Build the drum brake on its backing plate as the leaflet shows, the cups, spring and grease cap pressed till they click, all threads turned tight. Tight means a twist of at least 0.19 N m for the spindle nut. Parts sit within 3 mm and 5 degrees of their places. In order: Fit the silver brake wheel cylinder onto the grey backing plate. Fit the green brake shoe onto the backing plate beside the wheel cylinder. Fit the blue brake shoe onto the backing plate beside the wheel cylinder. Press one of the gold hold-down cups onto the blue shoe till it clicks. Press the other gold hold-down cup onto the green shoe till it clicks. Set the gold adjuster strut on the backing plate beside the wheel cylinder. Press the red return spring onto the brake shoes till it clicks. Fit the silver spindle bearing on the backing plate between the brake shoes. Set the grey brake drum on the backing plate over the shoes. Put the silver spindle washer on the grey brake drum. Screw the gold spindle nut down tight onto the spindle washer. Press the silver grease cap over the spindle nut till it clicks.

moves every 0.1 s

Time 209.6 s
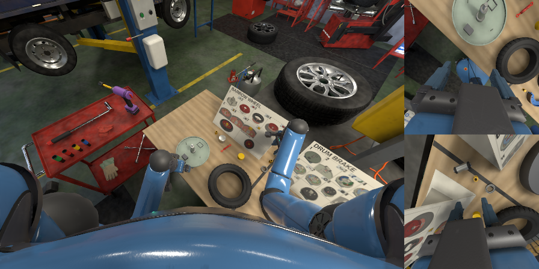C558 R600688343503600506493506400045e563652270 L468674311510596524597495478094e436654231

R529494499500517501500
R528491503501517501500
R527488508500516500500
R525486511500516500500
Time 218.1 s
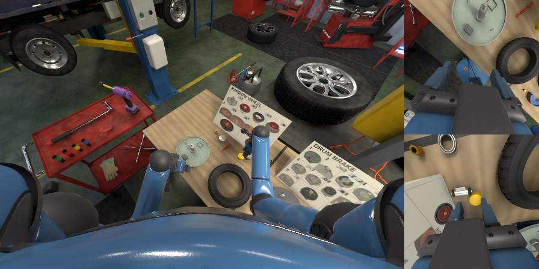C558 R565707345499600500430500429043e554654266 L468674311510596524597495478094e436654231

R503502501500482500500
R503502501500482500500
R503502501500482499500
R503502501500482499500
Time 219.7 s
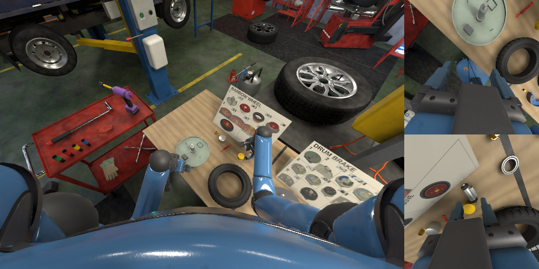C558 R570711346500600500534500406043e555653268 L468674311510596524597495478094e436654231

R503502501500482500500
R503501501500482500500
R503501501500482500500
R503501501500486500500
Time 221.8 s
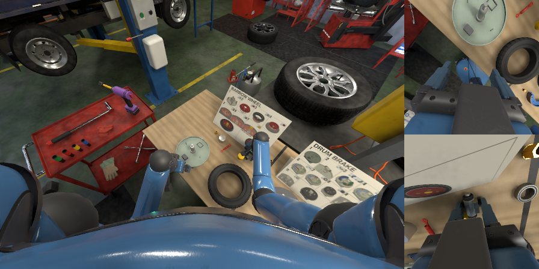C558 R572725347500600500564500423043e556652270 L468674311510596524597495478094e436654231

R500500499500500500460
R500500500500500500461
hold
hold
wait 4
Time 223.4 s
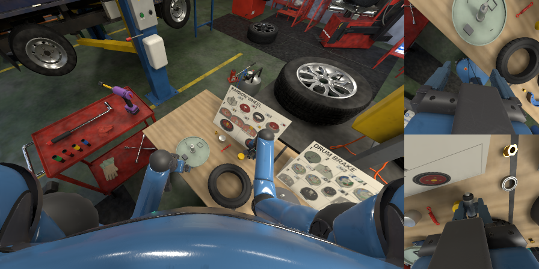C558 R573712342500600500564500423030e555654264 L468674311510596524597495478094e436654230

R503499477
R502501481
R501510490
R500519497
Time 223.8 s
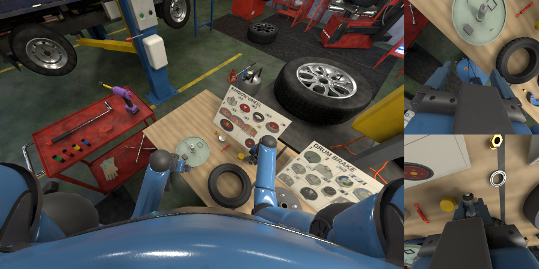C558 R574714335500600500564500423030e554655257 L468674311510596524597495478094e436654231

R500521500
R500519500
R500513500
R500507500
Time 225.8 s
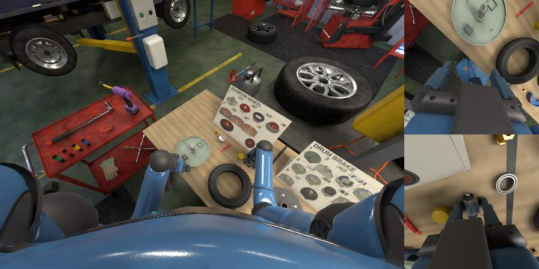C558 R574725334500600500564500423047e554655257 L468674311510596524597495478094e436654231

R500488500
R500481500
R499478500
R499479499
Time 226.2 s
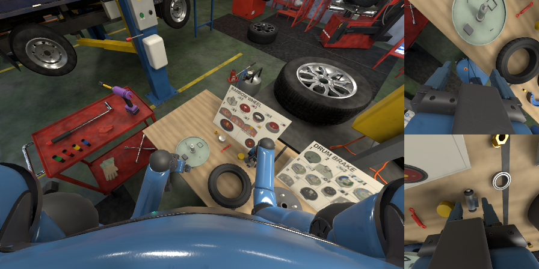C558 R574717334500600500564500423047e554655257 L468674311510596524597495478094e436654231

R500483499
R500489500
R500495500
hold
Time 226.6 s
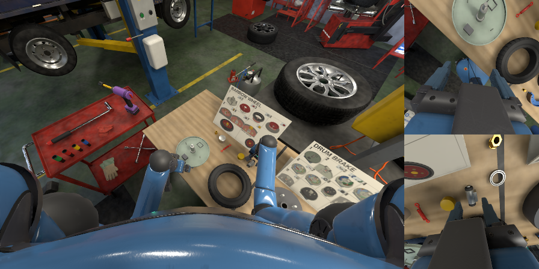C558 R574712334500600500564500423047e554655257 L468674311510596524597495478094e436654231

hold
R500499501499507500500
R500498501499515499500
R499498501499517499500
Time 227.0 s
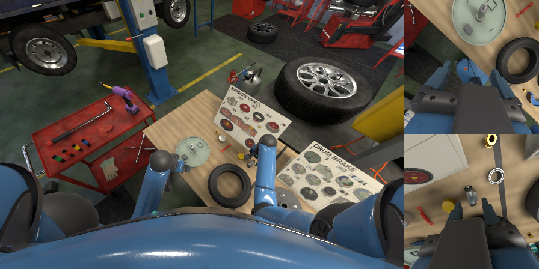C558 R574712335501600499555499416047e554655257 L468674311510596524597495478094e436654231

R499498501499517499539
R500499501499517499500
R500499500499517499500
R499499500500517498500
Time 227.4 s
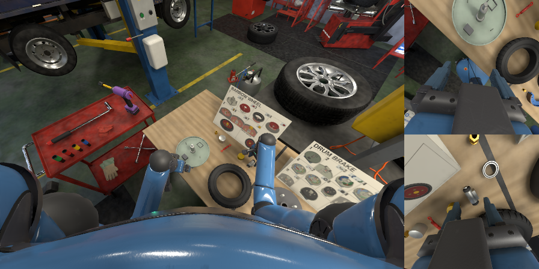C558 R573711335502600497531497405062e554655259 L468674311510596524597495478094e436654231

R499500500500517498500
R499500500499517499500
R500500501499517499500
R500500500500517499500
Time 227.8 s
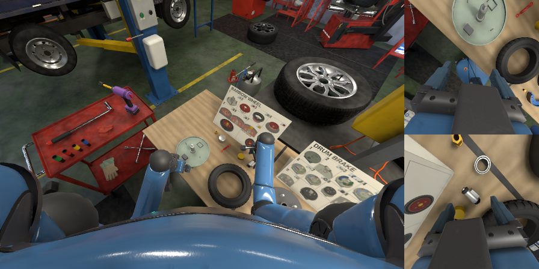C558 R573711335503600496505496400086e554655260 L468674311510596524597495478094e436654231

R500500500500517499500
R499499500499516498500
R499499500499516498500
R500499501500517498500
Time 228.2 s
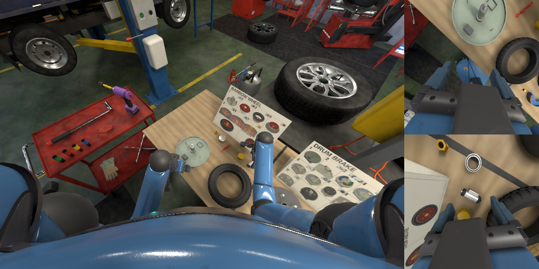C558 R573711335505600494479495402086e554655260 L468674311510596524597495478094e436654231

R500499501500517498500
R500499501500517498500
R500500501500517498500
R499501500500517498500
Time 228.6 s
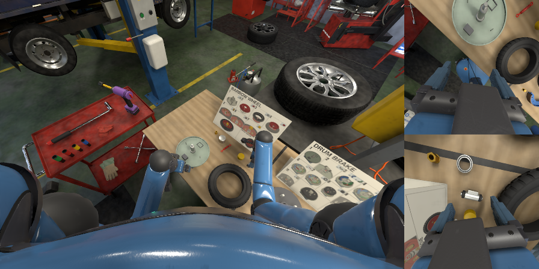C558 R573711336506600493454496411086e554655261 L468674311510596524597495478094e436654231

R499501500500517498500
R499501501500516498500
R499501501501516498500
R499502501501516498500
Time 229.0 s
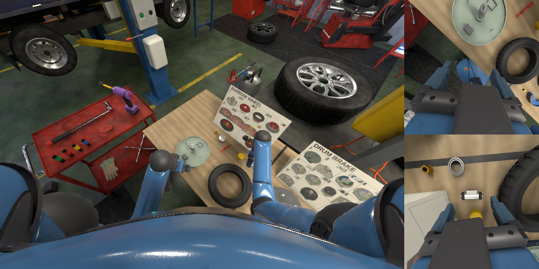C558 R573712336507599492433498426086e554654262 L468674311510596524597495478094e436654231

R499502501500515498500
R500501501500509499500
hold
R500500500
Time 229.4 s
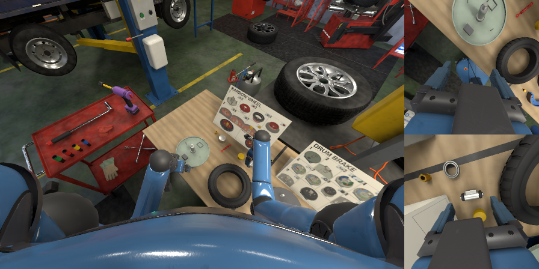C558 R572713336507599491423500436086e554654263 L468674311510596524597495478094e436654231

R500500500500500500500
R500501500
R499508500
R499516500
R499517500
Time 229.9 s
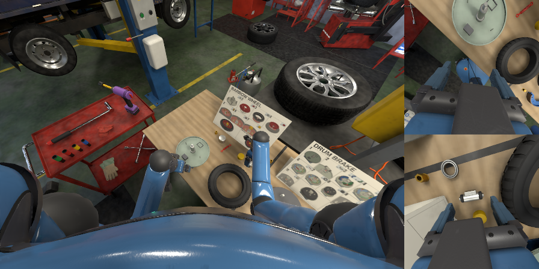C558 R572716336507599491423500436086e554654263 L468674311510596524597495478094e436654231

R500513500
R500511500
R500511499
R500511500
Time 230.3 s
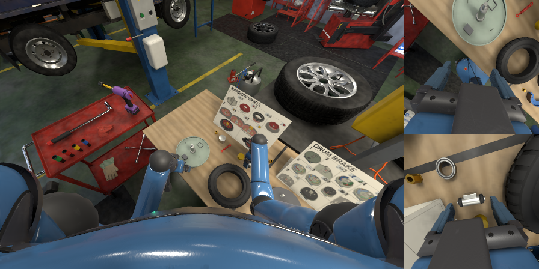C558 R572722336507599491423500436086e554654263 L468674311510596524597495478094e436654231

R500511500
R500507500
hold
hold
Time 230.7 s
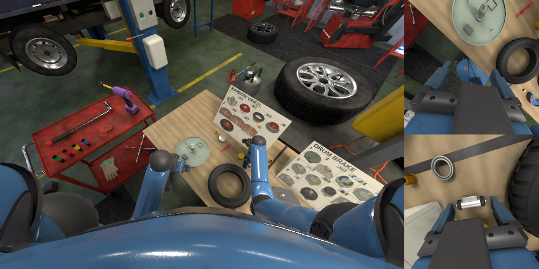C558 R572725336507599491423500436086e554654264 L468674311510596524597495478094e436654231

R500499500500500500460
R500499500500500500460
R500500500500500500460
hold
R500500500500500500460
R500499500500500500460
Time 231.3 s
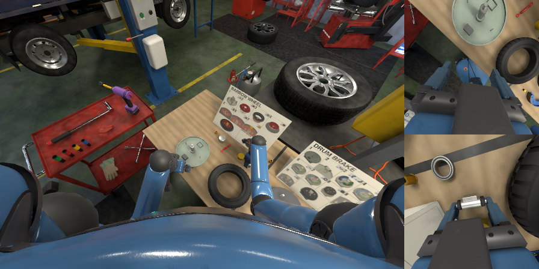C558 R572725336507599491423500436066e554654264 L468674311510596524597495478094e436654231

R500499500500500500490
R500499500500500500490
R500499500500500500490
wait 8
R500488499
R500477499
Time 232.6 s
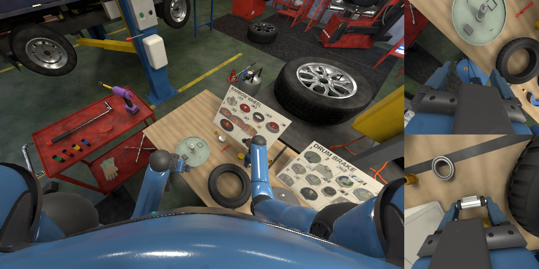C558 R572723336507599491423500436066e554654263 L468674311510596524597495478094e436654231

R500473500501500500500
R499475500502500501500
R499482500506500505500
R500490500510500509500
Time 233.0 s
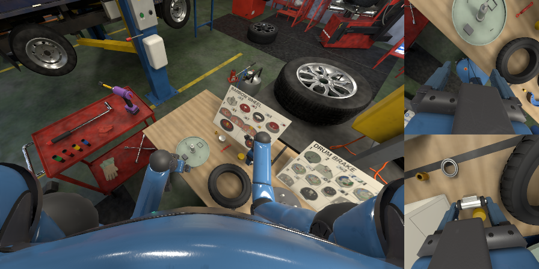C558 R572713336504600496423500436066e554655260 L468674311510596524597495478094e436654231

R500495500513500511500
R500497500514500512500
R500498500514500511500
R499498501514500511500
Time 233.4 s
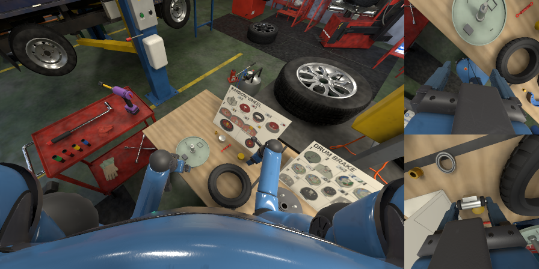C558 R572712337486598516423500436066e553656252 L468674311510596524597495478094e436654231

R499498501514500511500
R500497500514500511500
R500496500514500512500
R500497500514500512500
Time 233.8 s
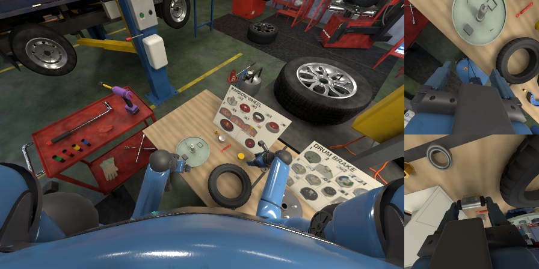C558 R572711337470588536423500436066e551656245 L468674311510596524597495478094e436654231

R500497500514500511500
R500496499514500511500
R500495499513500512500
R500495499513500512500
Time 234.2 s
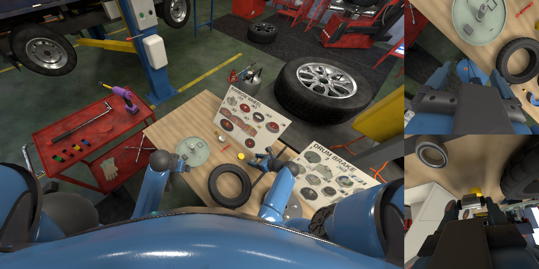C558 R572709337455572553423500436066e550656243 L468674311510596524597495478094e436654231

R500496499514500511500
R500496499514500511500
R501495499513500511500
R501496499512500510500
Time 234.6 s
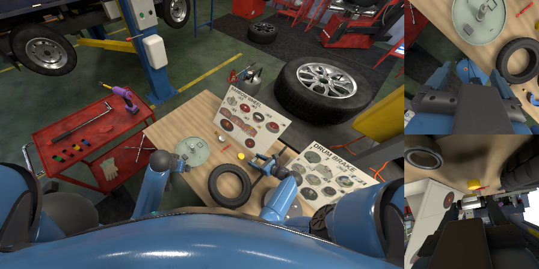C558 R572708336444550566423500436066e550656243 L468674311510596524597495478094e436654231

R501507499508500506500
R500518500
R500521500
R500519500
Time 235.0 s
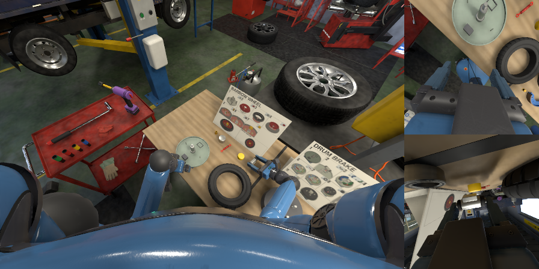C558 R572714336442542569423500436066e552656246 L468674311510596524597495478094e436654231

R500513499
R500508499
R500506499
R500505500
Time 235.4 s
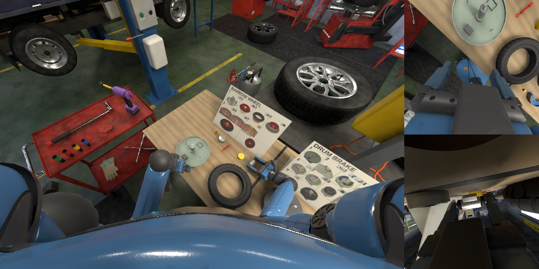C558 R572719336442543569423500436066e554656247 L468674311510596524597495478094e436654231

hold
R500500500
hold
hold
R500500499500500500516
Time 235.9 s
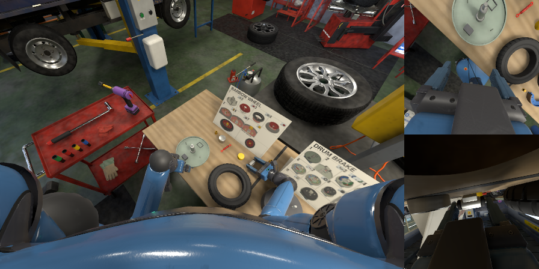C558 R572719336442543569423500436066e555656248 L468674311510596524597495478094e436654231

hold
R500499500
hold
hold
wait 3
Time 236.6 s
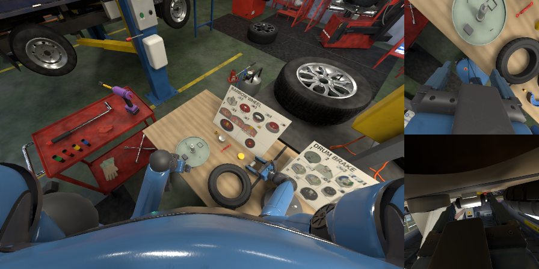C558 R572719336442543569423500436082e555656248 L468674311510596524597495478094e436654231

R501497498
R504491494
R507488492
R507487491
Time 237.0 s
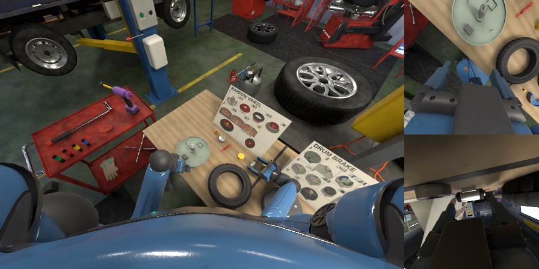C558 R574716334442543569423500436082e553656247 L468674311510596524597495478094e436654231

R506483492
R505478494
R503477496
R502479497
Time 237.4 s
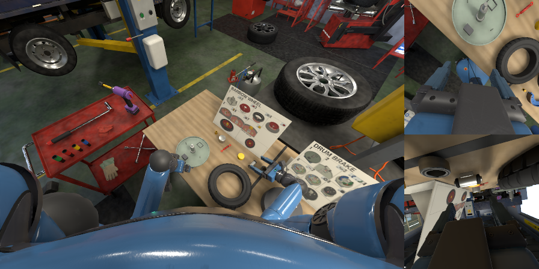C558 R576707331442543569423500436082e550656244 L468674311510596524597495478094e436654231

R501485499
R500493500
hold
hold
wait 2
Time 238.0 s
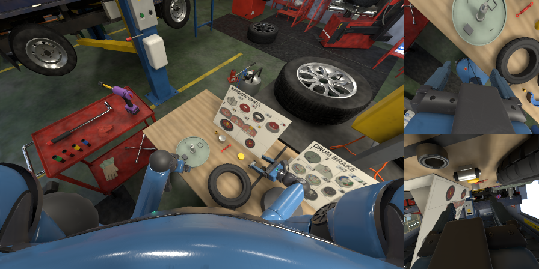C558 R576704331442543569423500436082e550656243 L468674311510596524597495478094e436654231

R500500500
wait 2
R500502501500497493500
R500503501500494486500
R499503501500493484500
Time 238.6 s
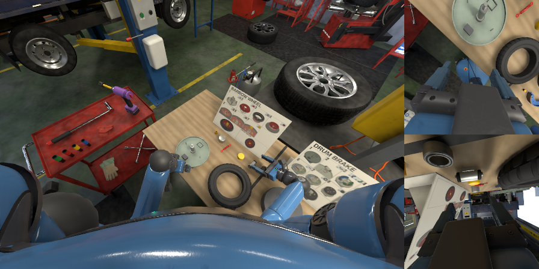C558 R576705331444549567427508432082e549656243 L468674311510596524597495478094e436654231

R499503501500492484463
R499503501500492484500
R499503501499492484500
R499503500499491485500
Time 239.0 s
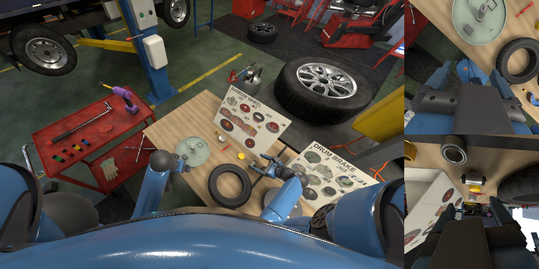C558 R576706332450562560439524424082e548656242 L468674311510596524597495478094e436654231

R499502501499490485500
R500502501499490485500
R500502501498490485500
R500502500498489486500
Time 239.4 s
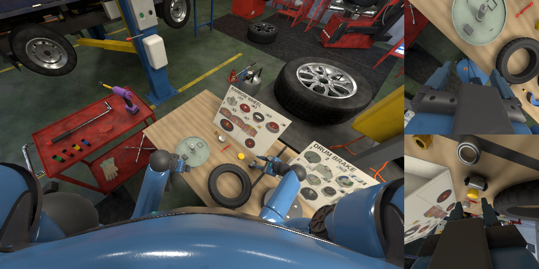C558 R576707332457574551459534416045e549656242 L468674311510596524597495478094e436654231

R499502500498489487500
R499502501497489487500
R500502500497488487500
R500502500497488487500
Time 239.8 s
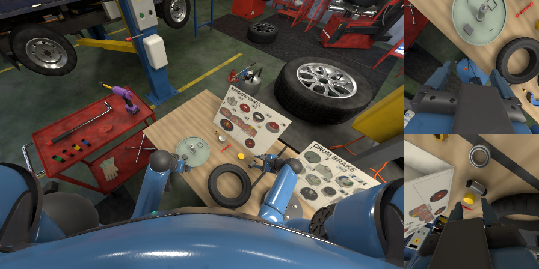C558 R576708332465584541482537409045e550656243 L468674311510596524597495478094e436654231

R499502500497488488500
R499502501496487488500
R500502501496487489500
R500502500496487489500
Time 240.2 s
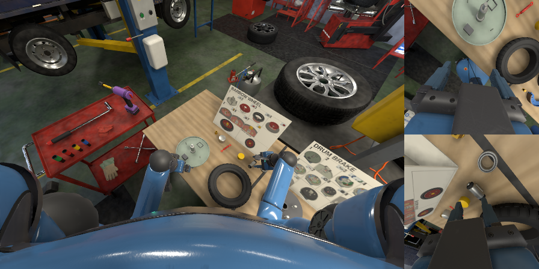C558 R575709333474592531507533406045e551656245 L468674311510596524597495478094e436654231

R500502500495486489500
R500501500495486490500
R500501500495486491500
R499501500494486491500
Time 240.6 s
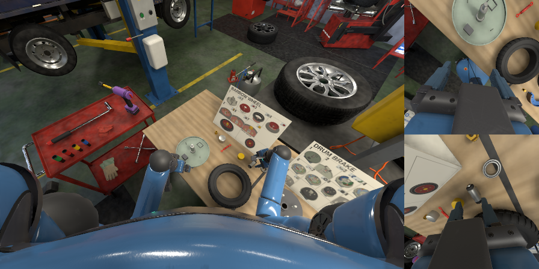C558 R575710333484597519532524408045e552656248 L468674311510596524597495478094e436654231

R500501500493486491500
R500501500493486491500
R500501500493486492500
R500501500493486493500
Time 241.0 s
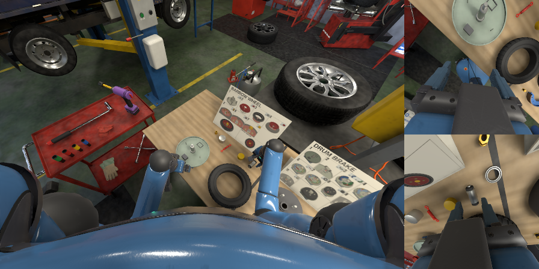C558 R575711333494600506553509416045e554656253 L468674311510596524597495478094e436654231

R500500500494487494500
R500500500496492496500
hold
hold
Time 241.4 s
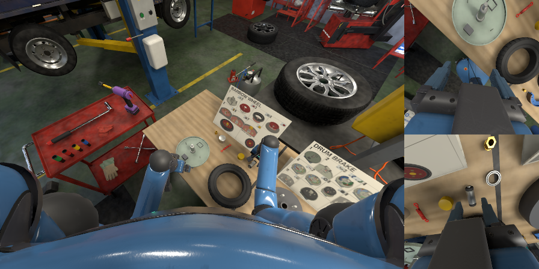C558 R575711333500600500564500423045e554655256 L468674311510596524597495478094e436654231

hold
R499510500
R499521501
R499523500500501500500
